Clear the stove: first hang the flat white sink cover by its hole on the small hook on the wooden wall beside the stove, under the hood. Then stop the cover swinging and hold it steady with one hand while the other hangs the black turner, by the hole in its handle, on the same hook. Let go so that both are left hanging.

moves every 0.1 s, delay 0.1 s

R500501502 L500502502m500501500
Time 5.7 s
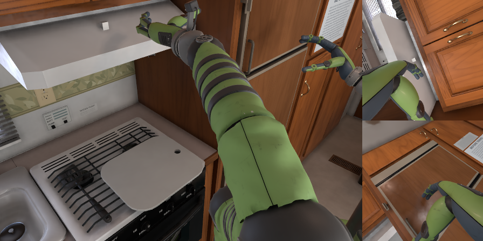C535 R605581462402494520520460589118t515472641i523610644m506610644e688546361 L497545438514488598597484484118t515527641i523390644m506390644e532565290

L502505502499502502500t500495502i500506500m500506500
L504510502499505505500t500489502i500512500m500512500
L508517503497509509500t500489502i500512500m500512500
L511524503497512513500t500491503i500512500m500512500
L514529503496515516500t500491501i500512500m500512500
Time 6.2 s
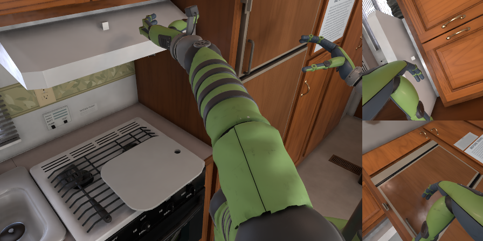C535 R605581462402494520520460589118t515472641i523610644m506610644e688546361 L499548438521491597597490478100t515517643i523402644m506402644e531566289

L515532504495516517500t500491500i500512500m500512500
L515533504495517518500t500495498i500512500m500512500
L515533504495517518500t500498498i500512500m500512500
L515533504495517518500t500499497i500512500m500512500
L514533504495517517500t500494499i500512500m500512500
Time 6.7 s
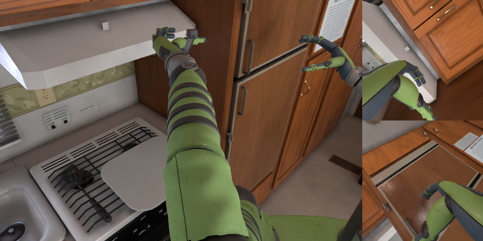C535 R604581462402494520520460589118t515472641i523610644m506610644e688546361 L507561438543505590590511457075t515511644i523421644m506421644e514573285

L514533504495517517500t500490502i500512500m500512500
L513534505495517517500t500488502i500511500m500511500
L512535506495517518500t500489502i500505500m500505500
L512536506495517518500t500489501i500503500m500503500
L512537506495518517500t500488501
